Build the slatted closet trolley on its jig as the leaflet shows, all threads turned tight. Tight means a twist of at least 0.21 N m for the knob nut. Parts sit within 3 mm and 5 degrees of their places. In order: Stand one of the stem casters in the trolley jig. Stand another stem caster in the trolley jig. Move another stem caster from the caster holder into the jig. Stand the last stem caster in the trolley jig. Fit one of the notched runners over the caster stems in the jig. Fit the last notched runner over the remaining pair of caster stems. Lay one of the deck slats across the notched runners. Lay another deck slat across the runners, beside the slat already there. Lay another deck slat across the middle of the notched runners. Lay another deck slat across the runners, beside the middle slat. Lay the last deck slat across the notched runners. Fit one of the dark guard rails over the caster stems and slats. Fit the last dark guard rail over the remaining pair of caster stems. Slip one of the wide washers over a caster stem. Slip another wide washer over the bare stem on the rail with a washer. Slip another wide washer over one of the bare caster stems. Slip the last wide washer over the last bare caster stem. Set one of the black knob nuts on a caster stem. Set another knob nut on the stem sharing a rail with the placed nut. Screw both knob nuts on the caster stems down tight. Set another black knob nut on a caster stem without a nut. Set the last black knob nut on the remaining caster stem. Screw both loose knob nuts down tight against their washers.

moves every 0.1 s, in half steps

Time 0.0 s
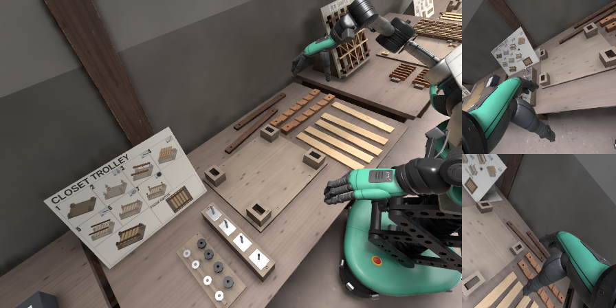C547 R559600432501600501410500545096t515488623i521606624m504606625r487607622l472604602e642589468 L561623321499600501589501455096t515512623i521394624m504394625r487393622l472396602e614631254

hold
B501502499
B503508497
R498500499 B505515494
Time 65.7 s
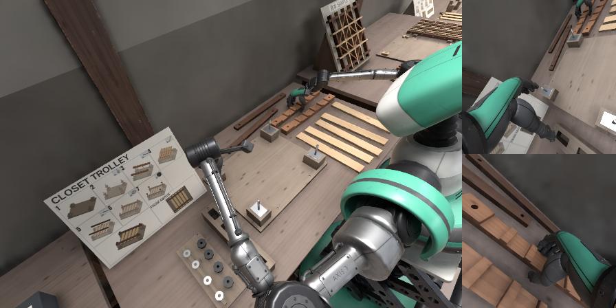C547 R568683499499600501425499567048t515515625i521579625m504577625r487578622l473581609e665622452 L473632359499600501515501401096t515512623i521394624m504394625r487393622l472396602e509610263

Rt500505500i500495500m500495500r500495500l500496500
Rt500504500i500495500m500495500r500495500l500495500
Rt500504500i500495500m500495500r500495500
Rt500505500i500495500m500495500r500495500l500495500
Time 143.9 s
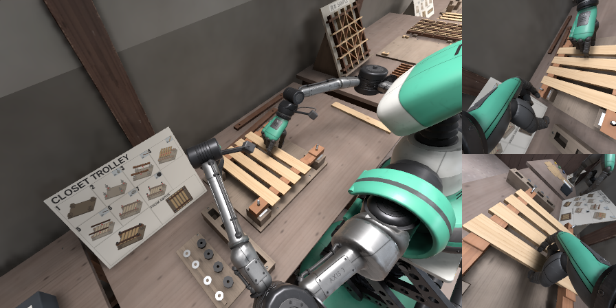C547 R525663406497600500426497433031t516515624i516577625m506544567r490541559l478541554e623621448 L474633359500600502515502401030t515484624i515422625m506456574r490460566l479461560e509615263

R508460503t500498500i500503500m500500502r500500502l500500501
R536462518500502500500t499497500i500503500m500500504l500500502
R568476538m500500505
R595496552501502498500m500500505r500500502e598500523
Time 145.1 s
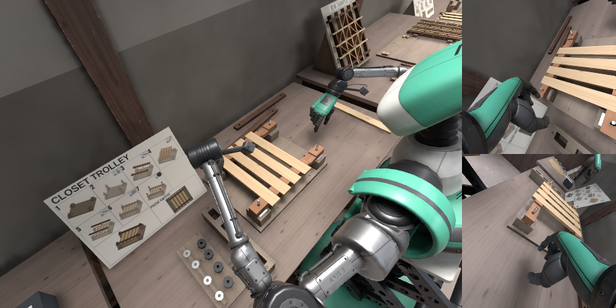C547 R583664438497600501423499436035t515512624i515581625m506544574r490541566l479540559e680620447 L474633359500600502515502401030t515484624i515422625m506456574r490460566l479461560e509615263

R613520561499502497500l500499501
R612520562
R614520563498502499500
R614520563l501500500
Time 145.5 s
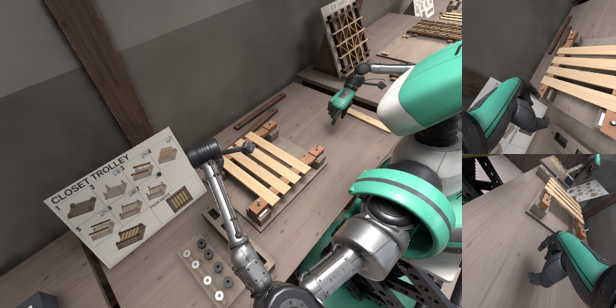C547 R603668450497600501422499437035t515512624i515581625m506544574r490540566l478539560e698617435 L474633359500600502515502401030t515484624i515422625m506456574r490460566l479461560e509615263

R614518563501502498500
R613518561501502498500e540494459
R611520560499502497500e529496464
R603518557499502497500e520496475
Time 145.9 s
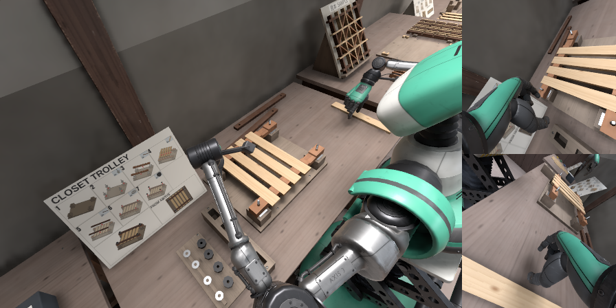C547 R630672465498600502421499439035t515512624i515581625m506544574r490540566l479539560e707615426 L474633359500600502515502401030t515484624i515422625m506456574r490460566l479461560e509615263

R592518552499502497500
R567520539
R545526523
R519518512
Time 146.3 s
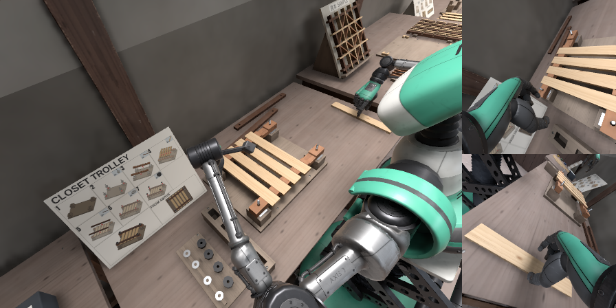C547 R643677472498600502421500439035t515512624i515581625m506544574r490540566l479539560e709614424 L474633359500600502515502401030t515484624i515422625m506456574r490460566l479461560e509615263

R505508503
hold
R500502500
hold
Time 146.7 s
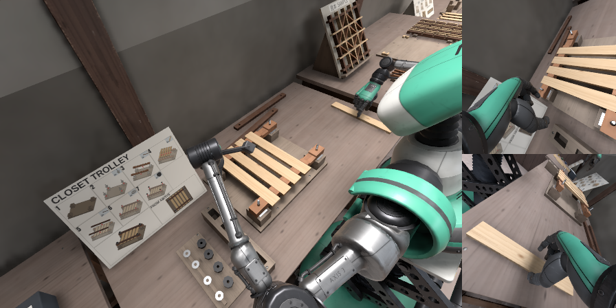C547 R643678473499600502421500439035t515512624i515581625m506544574r490540566l479539560e709614424 L474633359500600502515502401030t515484624i515422625m506456574r490460566l479461560e509615263

R500500500
hold
hold
R497512501500502500500
R496526502
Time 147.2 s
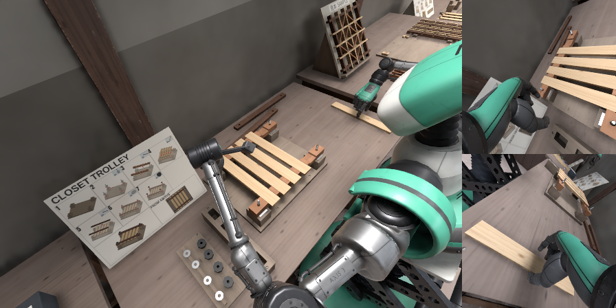C547 R643679473499600502420500440035t515512624i515581625m506544574r490540566l479539560e708614424 L474633359500600502515502401030t515484624i515422625m506456574r490460566l479461560e509615263

R498530503
R499522502
R500512500
hold
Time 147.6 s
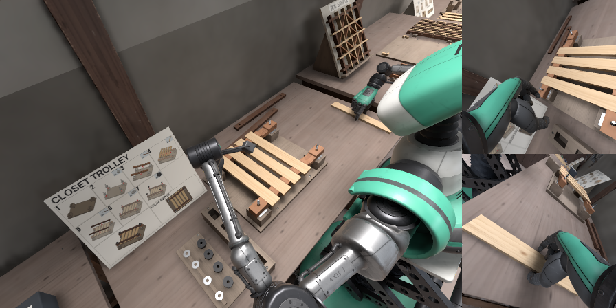C547 R643684473499600502420500440035t515512624i515581625m506544574r490540566l479539560e707615426 L474633359500600502515502401030t515484624i515422625m506456574r490460566l479461560e509615263

hold
Rt500503500i500497500
Rt500505500i500495500
hold
Rt500504500i500495500
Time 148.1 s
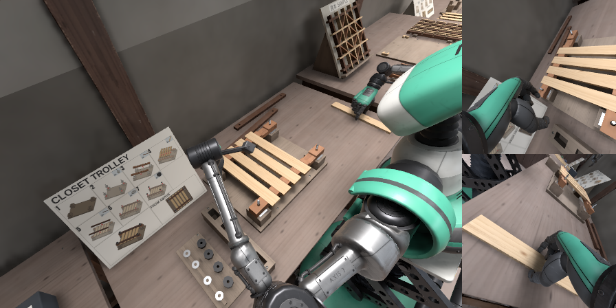C547 R643683473499600502420500440029t515516624i515577625m506544574r490540566l479539560e707614425 L474633359500600502515502401030t515484624i515422625m506456574r490460566l479461560e509615263

Rt500504500i500495500
Ri500495500
Rt500504500i500495500
Rt500504500i500495500
Rt500501500i500498500
Rt500509498i501490498m500500499r500500498l500500499
Rt501517496i502482495m500500497r500500497l500500497
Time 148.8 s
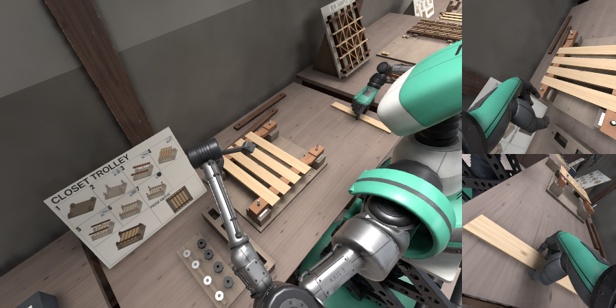C547 R643683473499600502420500440024t515519625i515574626m506544574r490540566l479539560e707614425 L474633359500600502515502401030t515484624i515422625m506456574r490460566l479461560e509615263

Rt501523494i503476493
Ri503478494m500500497r500500497
Rt502523494i503477494m500500497r500500497l501500498
Rm500500497l501501498
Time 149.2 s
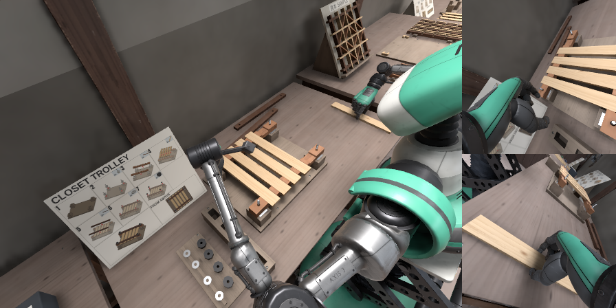C547 R643684473499600502420500440022t515521624i515572625m506544571r491540563l479539557e707614425 L474633359500600502515502401030t515484624i515422625m506456574r490460566l479461560e509615263

Rm500500497r500500497l501501498
Rm500500497r499500497l500500498
hold
Rm500500497r500501497l500500498
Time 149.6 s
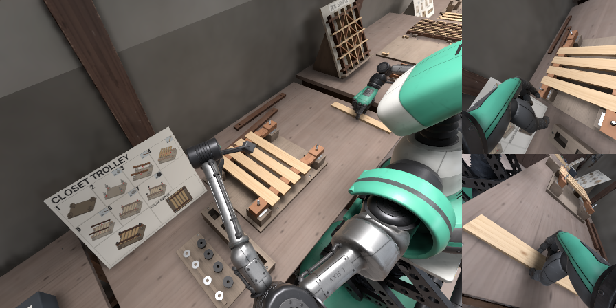C547 R643684473499600502420500440022t515521624i515572625m506544566r490540559l479540554e707614425 L474633359500600502515502401030t515484624i515422625m506456574r490460566l479461560e509615263

R500496500
R495480497
R486460492m500501498r499501499l500501499
R462454479503498499500
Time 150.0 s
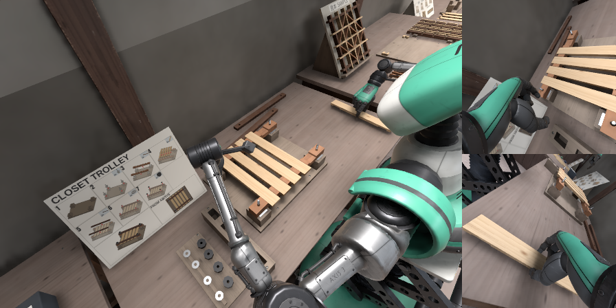C547 R641678472499600502420500440022t515521624i515572625m506544564r490541557l479541552e708614425 L474633359500600502515502401030t515484624i515422625m506456574r490460566l479461560e509615263

R437458465
R418464458502498497500r500501499l500501499
R411468454502498497500
R410470451501498498500
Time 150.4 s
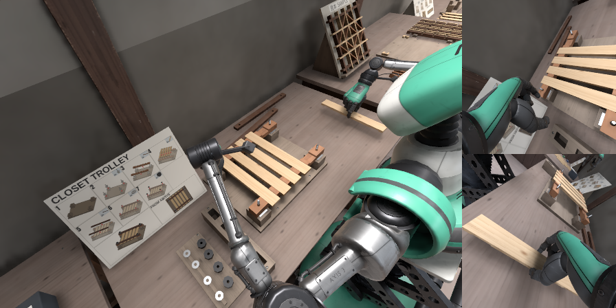C547 R623671463501600504421503438022t516521624i515572625m506545563r490542556l478542551e706614428 L474633359500600502515502401030t515484624i515422625m506456574r490460566l479461560e509615263

R410470451501498498500
R410470451501498498500
R409470453503498499500
R409470453504498498500
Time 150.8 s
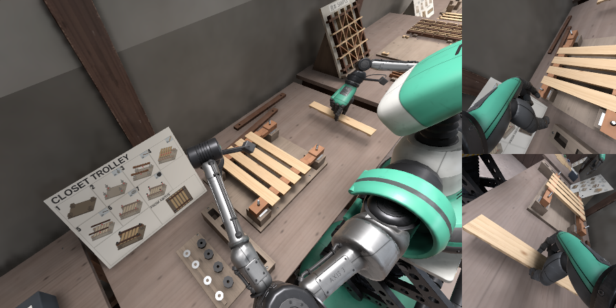C547 R604665452502600505422505437022t516521624i515572625m506545563r490542556l478542551e698617436 L474633359500600502515502401030t515484624i515422625m506456574r490460566l479461560e509615263

R409470453
R410470451501498498500
R410470451503498499500e423502544
R409472453503498499500e420496542
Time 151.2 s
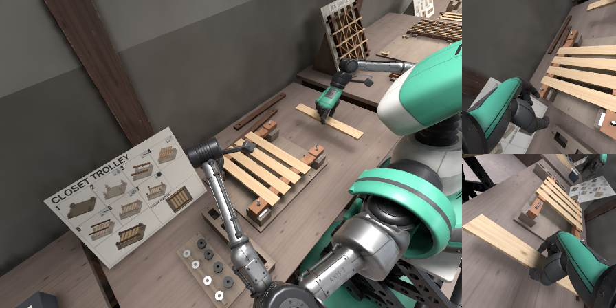C547 R584658441504600507423507436022t516521624i515572625m506545563r490542556l478542551e683619445 L474632359500600502515502401030t515484624i515422625m506456574r490460566l479461560e509615263

R409470453503498499500
R409472453501498498500
R409468453503498499500
R410472451503498499500
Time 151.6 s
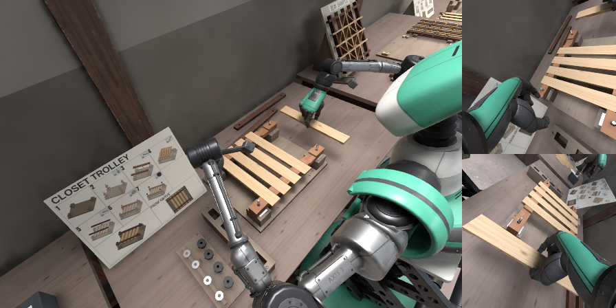C547 R565652431506600508425510435022t516521624i515572625m506545563r490542556l478542551e663618452 L474633359500600502515502401030t515484624i515422625m506456574r490460566l479461560e508615264

R410472451503498499500e398484510
R407482452503498499500e396482501
R407494452503498499500e398486493
R414514453501498498500e406498489
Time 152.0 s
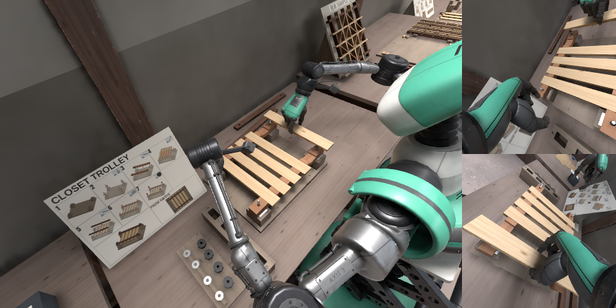C547 R548649422508599509426512434022t516521624i515572625m506545563r490542556l478542551e640615453 L474633359500600502515502401030t515484624i515422625m506456574r490460566l479461560e509615263

R424528460503498499500e420504485
R452540475e451512488
R479540492
R496528500
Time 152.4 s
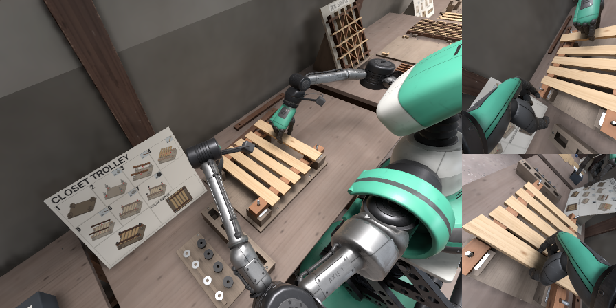C547 R537657416509599510427513434022t516521624i515572625m506545563r490542556l478542551e628617450 L474633359500600502515502401030t515484624i515422625m506456574r490460566l479461560e509615263

R502514501
hold
R500500500
hold
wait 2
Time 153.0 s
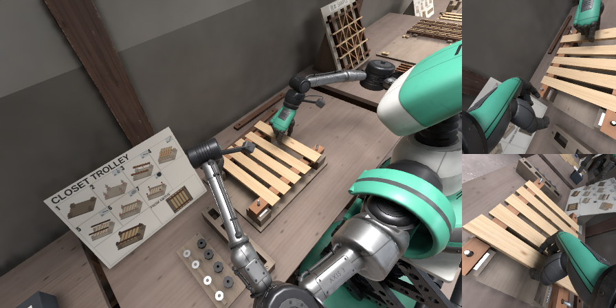C547 R537658416508599510426513434022t516521624i515572625m506545563r490542556l478542551e629618450 L474633359500600502515502401030t515484624i515422625m506456574r490460566l479461560e509615263

R502502501
R501504503498498499500
R499506502
R500508500
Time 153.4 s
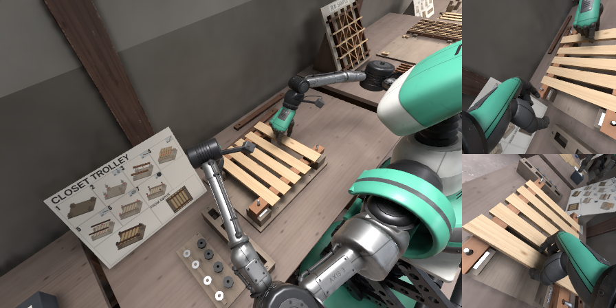C547 R536659416509599510427513433022t516521624i515572625m506545563r490542556l478542551e628618450 L474633359500600502515502401030t515484624i515422625m506456574r490460566l479461560e509615263

R501510498
R501508498
R499506497
R496504495
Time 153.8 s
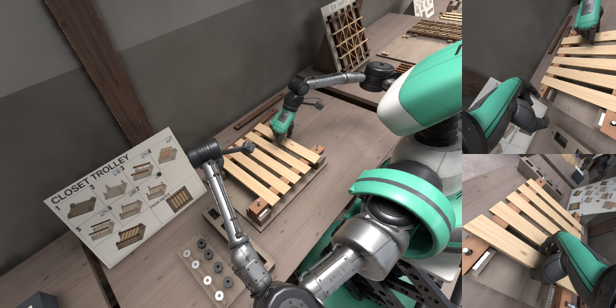C547 R536661416509599510427513433022t516521624i515572625m506545563r490542556l478542551e628619450 L474633359500600502515502401030t515484624i515422625m506456574r490460566l479461560e509615263

R496502495499500502500
R498504499494500506500
R503506502491500511500
R505508503486500515500
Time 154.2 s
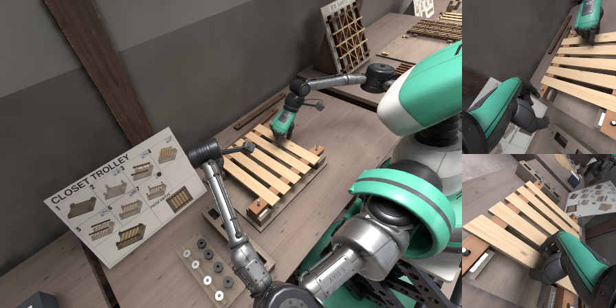C547 R536662415503600505427506432022t516521624i515571625m506545563r490542556l478542551e630621450 L474633359500600502515502401030t515484624i515422625m506456574r490460566l479461560e509615263

R505506503487500513500
R503504502493500507500
hold
hold
Rt501518496i502483496r500501500
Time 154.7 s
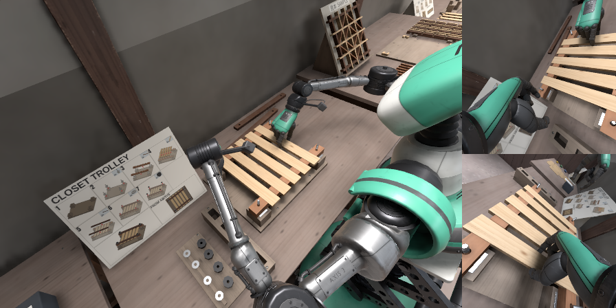C547 R536663416498600500426499432023t516520624i515572625m506545563r490543556l478542551e634624451 L474633359500600502515502401030t515484624i515422625m506456574r490460566l479461560e509615263

Rt500506499i500494499r500501500
Rt500499500i500501500r500499500
Rt500499500i500501500r500499500
Rt500498500i500502500
Rt500498500i500502500
Rt500496500i500504500
Rt500497500
Rm500499505r500500503l500498504
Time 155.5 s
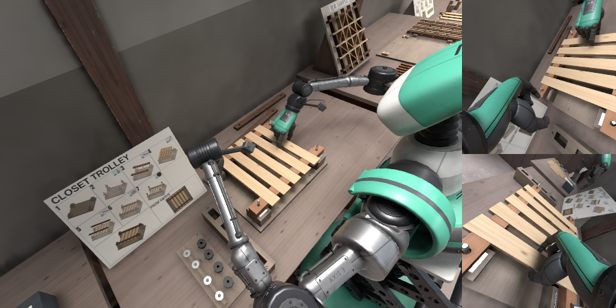C547 R536663416498600500426499432029t516516624i515576625m506545563r490542556l478542551e634624451 L474633359500600502515502401030t515484624i515422625m506456574r490460566l479461560e509615263

hold
Rm500499505r500500503
Rr500500502
hold
Rr500499501
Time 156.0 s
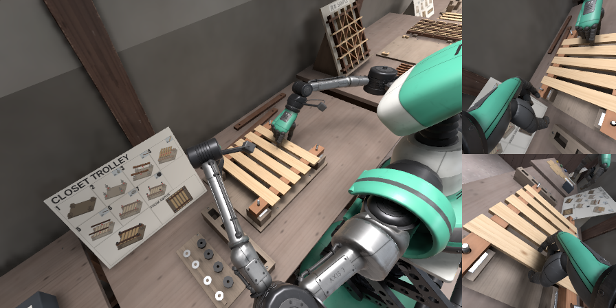C547 R536663416498600500426499432030t516515624i515577625m506543569r490542560l478540555e634624451 L474633359500600502515502401030t515484624i515422625m506456574r490460566l479461560e509615263

R502496501r500499501
R502488501i501502500
R500474500i501501500m500500501r500500501l501500501
R498456499t500501500i500500499m500500503r500500502l501499502e494476501
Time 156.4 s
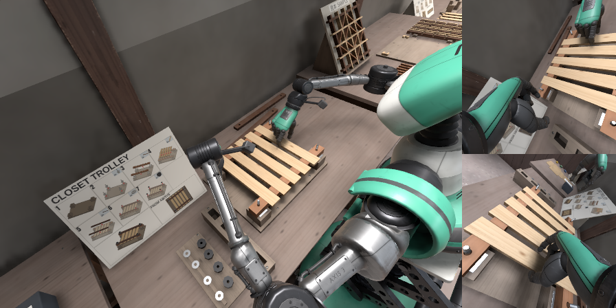C547 R536660416498600500426499432031t516515624i516578625m506543569r490541561l478540555e634623451 L474633359500600502515502401030t515484624i515422625m506456574r490460566l479461560e509615263

R498442499i500499500m500500504r500499503l501499503
R500440500m500500504r500499503
R501448498r500500502l500500502
R501470498r500500502
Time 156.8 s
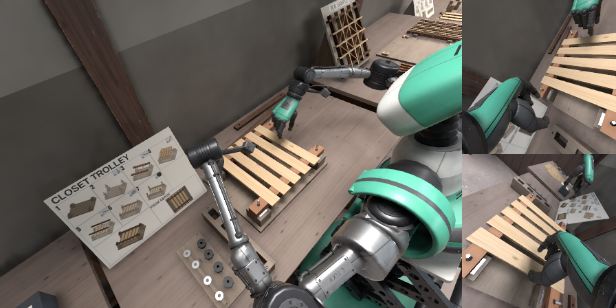C547 R536648416498600500427499432029t516516624i516578625m506543573r490540564l479539558e633618451 L474633359500600502515502401030t515484624i515422625m506456574r490460566l479461560e509615263

R500488500m500500501l500500501
Ri499500500l500500501
hold
hold
Rt499497501i501504501m500500504r500500501
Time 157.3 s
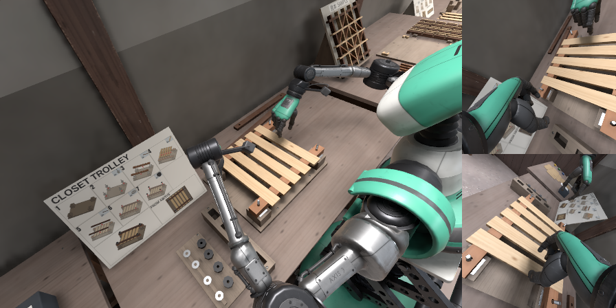C547 R536648416498600500427499432029t516516624i515578625m506543574r490540566l478539559e633618451 L474633359500600502515502401030t515484624i515422625m506456574r490460566l479461560e509615263

Rt499489501i502514501m499503520r499499514l501499504
Rt499479500i504519500m498525542r498511540l501501526
Rt500476498i505523498m498549545r495544554l497524546
Rt501482498m499558530r498567541l492558540
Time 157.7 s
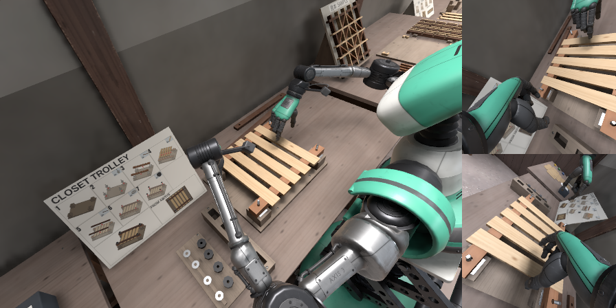C547 R536648416498600500427499432079t515494624i519601625m504575621r487562616l478547597e633618451 L474633359500600502515502401030t515484624i515422625m506456574r490460566l479461560e509615263

Ri503509498m500536511r499552518l492563518
Rt500497499m500520500r501527501l496539500
Rm500508500r501510498l500515495
R499500502500502500500t500502501i500497501m500498500r500501499l501488504
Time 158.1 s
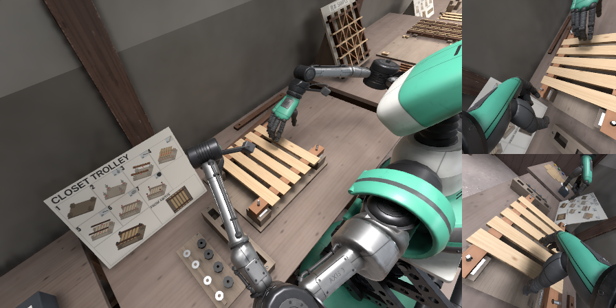C547 R536648416498600500427499432096t515488623i521604625m504604625r487603623l472599605e633618451 L474633359500600502515502401030t515484624i515422625m506456574r490460566l479461560e509615263

R497500520500510500500t500507501i500492500m500489500r500493499l501493503
R494502541500520500500t500513501i500489500r500490499l500496502
R491502565500532500500t500512501i500490500m500489500r500489500l500498501
R486504583500542500500t500510501i500490500m500488500r500488500l500491501e518490504
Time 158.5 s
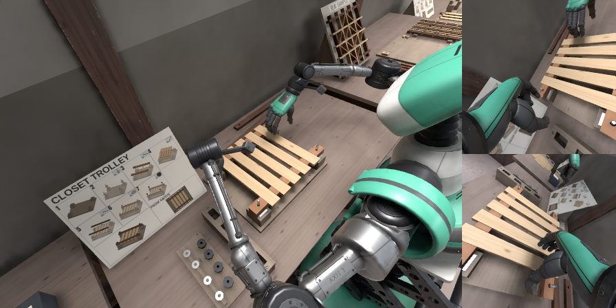C547 R535648426499600500416499446075t515501626i521592625m504591625r488593622l472592608e635618452 L474633359500600502515502401030t515484624i515422625m506456574r490460566l479461560e509615263

R483506603500550500500t500505499i500488500m500488500r500488500e517488503
R482510613502554501500t500503498i500489500m500488500r500489500e511492502
R482516616502558501500t500507499i500490500m500495500r500494500l500495500e506496501
R481524615502558501500t500511500i500495500m500495500r500495500e500498500
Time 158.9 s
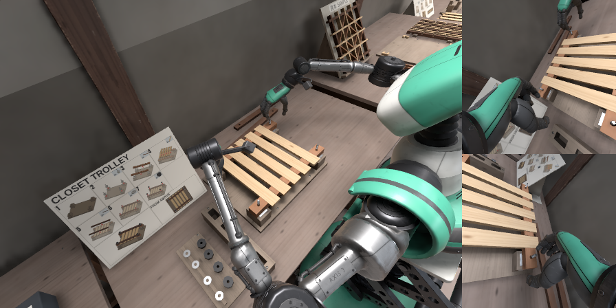C547 R531651447499600500402499479058t515506624i521580626m504579626r488581622l472582609e637616452 L474633359500600502515502401030t515484624i515422625m506456574r490460566l479461560e509615263

R481532615502556501500t500512500i500496500r500496500e489500498
R481538611502556501500t500504500i500497500m500496500
R483546607503554499500i500499500m500499500
R481550606503554499500t500501500i500499500
